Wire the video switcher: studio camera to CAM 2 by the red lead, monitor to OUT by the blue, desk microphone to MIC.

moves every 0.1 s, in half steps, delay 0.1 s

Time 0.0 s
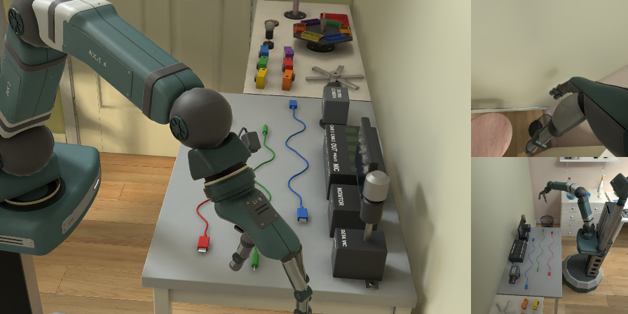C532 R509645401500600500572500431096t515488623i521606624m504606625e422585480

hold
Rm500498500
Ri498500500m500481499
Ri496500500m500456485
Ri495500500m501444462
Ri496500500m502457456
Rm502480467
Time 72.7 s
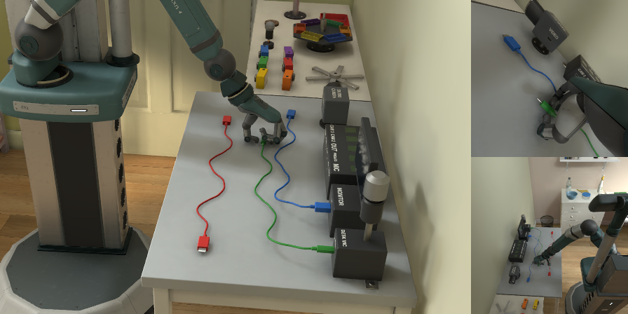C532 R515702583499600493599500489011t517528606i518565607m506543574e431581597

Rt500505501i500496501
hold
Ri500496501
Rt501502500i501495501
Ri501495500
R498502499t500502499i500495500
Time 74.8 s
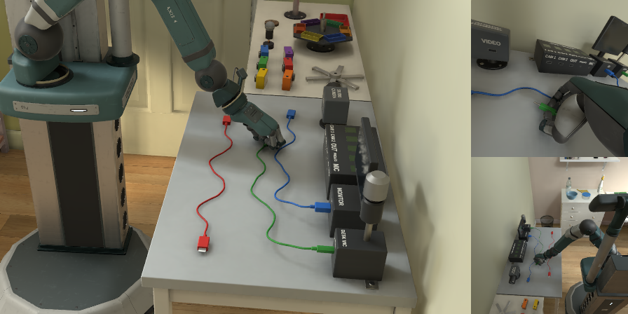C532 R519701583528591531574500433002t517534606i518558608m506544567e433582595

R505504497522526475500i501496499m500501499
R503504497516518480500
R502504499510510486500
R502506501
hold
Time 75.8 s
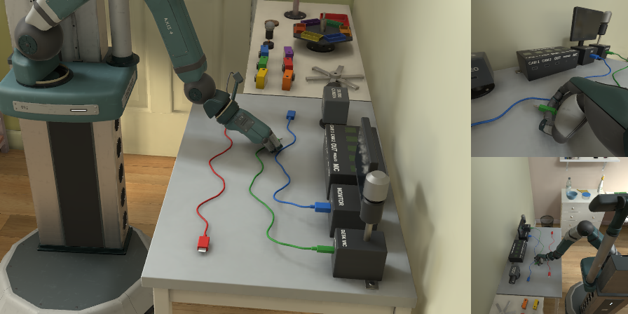C532 R521701582552576538558500419002t518534606i519557607m506545566e435585594

R500480500m500500498
R502458494502502501500t501510495m500500498
R504444472508510507500t501509496i500492496
R506446445516520511500t501506497i500495497
R507464425521526514500t501504498i500496498
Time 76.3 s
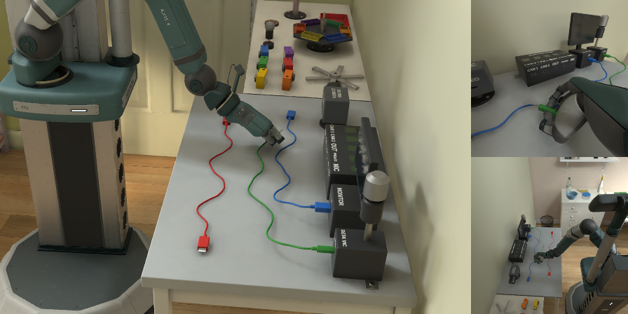C532 R521694580552577538556503417001t518534606i520556608m506545563e430581594

R508482417523530515500
R509490411524532517500
R510492409524534517500t500506497i500494497
R508492409523534515500t500505497i500495497
R510492409523534515500t500505498
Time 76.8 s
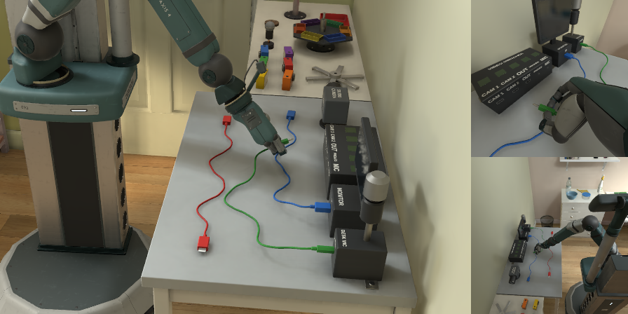C532 R524689559552576540529528408002t518534606i519557608m506545563e428580588

R510492409523534515500
R514494410521532514500
R524510426516526511500t500506497i501494497
R533526445512516508500t501507496i502493496
R534528468507508506500t501508496i502492496
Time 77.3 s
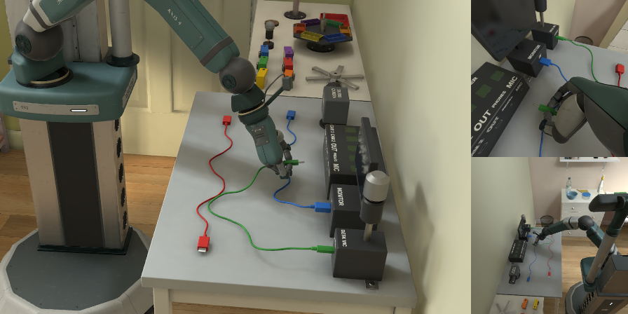C532 R527687539553575539500546411002t517534607i519557608m506545563e433588578

R531520486t501509495i502491495
R526510497499498498500t501508496i501492496
R521506498499498498500t501505498i500495498
R513500500i500496498m500501500
hold
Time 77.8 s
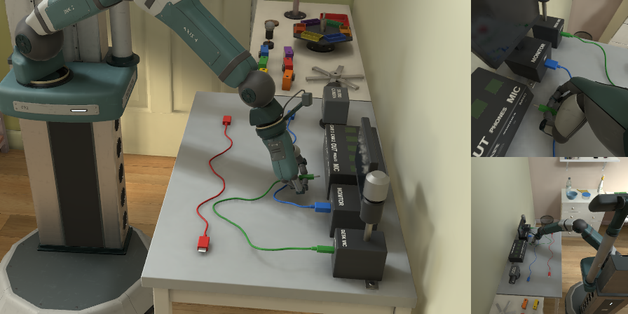C532 R536693533553575539494549413001t517534606i520556608m506545563e439597575

R500498500
hold
hold
R504500499501500502500
R509498498503502505500
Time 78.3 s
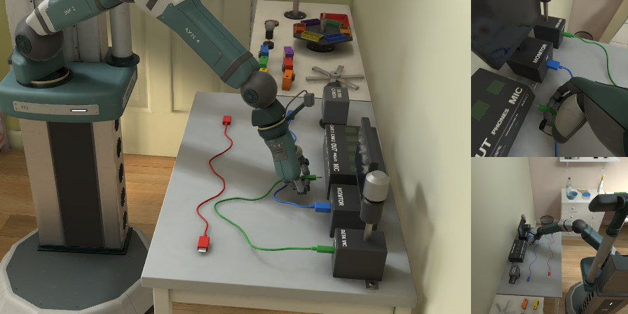C532 R537693533553575539494550413002t517534607i519557608m506545563e439598575

R513498498505502506500
R515498500505502506500
R515500500
R513500500
hold
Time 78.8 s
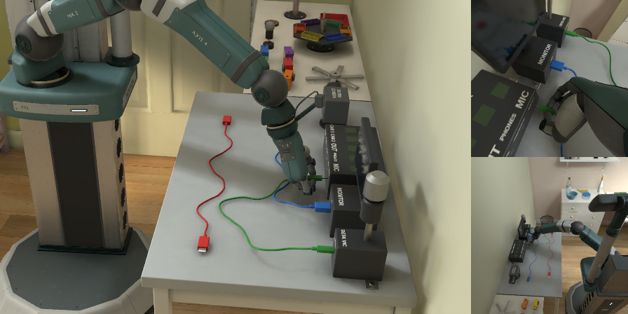C532 R540693533550576541491552415002t517534607i519557608m506545563e442602574

hold
hold
R502498501t500506497i500494496
R506496502i501493496
R508496500t500507496
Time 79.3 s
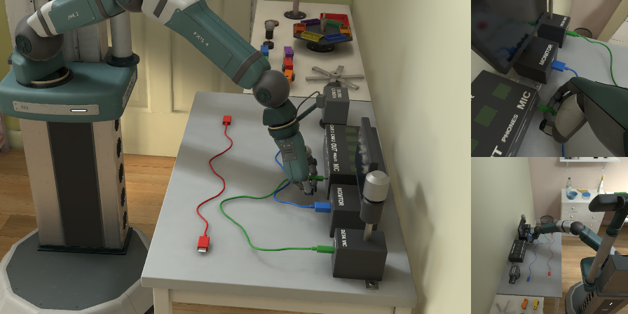C532 R541692533550576541491552415002t517534607i519556608m506545563e442603574

R510498501t501508496i502492496
R512498501t501510495i501490495
R512498503t501511495i501489494
R514498502t502513494i502488493
R514500502498498499500t502514493i503486492
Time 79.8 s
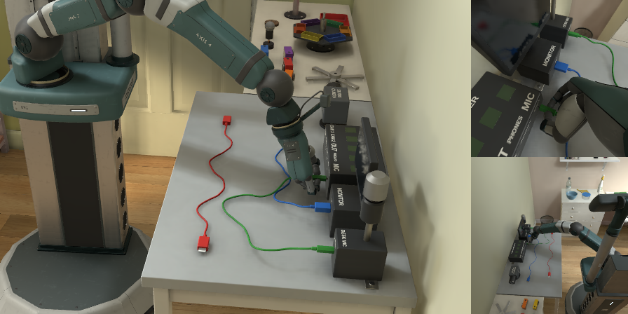C532 R543692533550576542491552415001t516535606i518557608m506545563e443604574

R516500503t503515492i503485491
R516498503
R518498503500498500500
R520498504
R519498506
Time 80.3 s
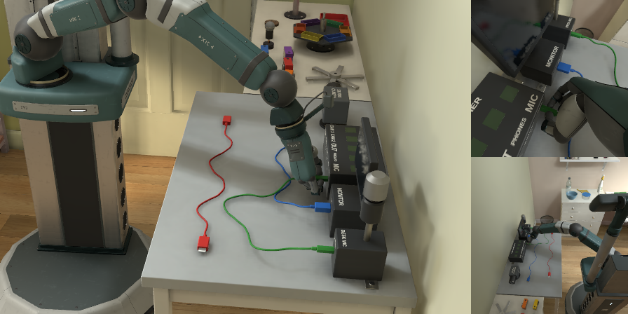C532 R544692532550576542491552415001t514535606i519557608m506545563e444607574

R517500505499498498500
R513500504
R507500504
R503500503
R499500502500500500500
